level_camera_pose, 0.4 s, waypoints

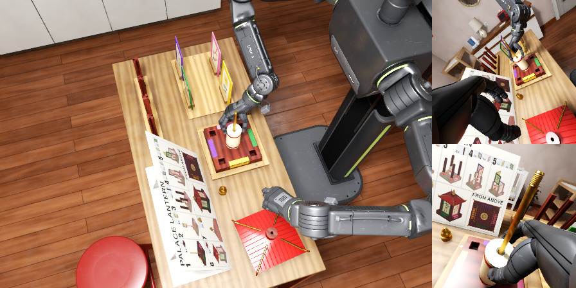R 75 1168 622, 2 92 -39, -100 1 -2, 46, tips 13 10 105, 21 69 105, 6 69 105, -9 36 47, -19 36 43. L 176 1013 310, 0 100 0, 61 0 -79, 49, tips 13 -8 104, 20 -71 106, 5 -70 105, -8 -34 56, -18 -33 50. Base. Camera 1296, 1 90 44, 100 -1 0
R519792406502592461400501498046t500500500i500500500m500500500r500500500l500500500 L544753327500600500561500421049t500500500i500500500m500500500r500500500l500500500 B500500500

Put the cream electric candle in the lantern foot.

R519789406502592461400501498061t500493500i500507500m500509500r500499501l501498504 L544753327500600500561500421050m500501500
